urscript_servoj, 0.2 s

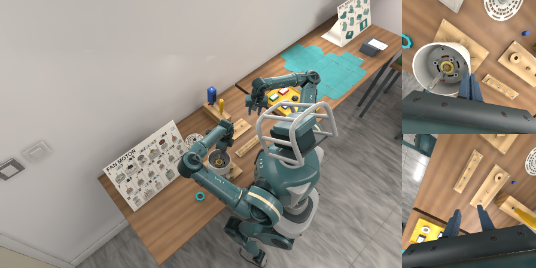R joints 105 76 -86 131 -74 102 -64, 318 -292 996, 0 1 -100, 86 50 1, 38. L joints 110 7 -106 104 -74 73 -82, 354 -40 921, 0 1 -100, 10 -99 -1, 2. Torso joints 336. Base. Camera -11 625 2147, 35 -46 -82, -83 -56 -4
servoj([1.8379, 1.3333, -1.4968, 2.2838, -1.2998, 1.7725, -1.1158]) # right
rq_move(168) # right
servoj([1.9148, 0.1219, -1.8463, 1.8161, -1.2834, 1.2822, -1.4353]) # left
rq_move(250) # left
set_torso([0.336])
set_base([0.000, 0.000, 0.0000])

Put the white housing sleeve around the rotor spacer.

servoj([1.8998, 0.1169, -1.8600, 1.8172, -1.3026, 1.2683, -1.4284]) # left
rq_move(254) # left
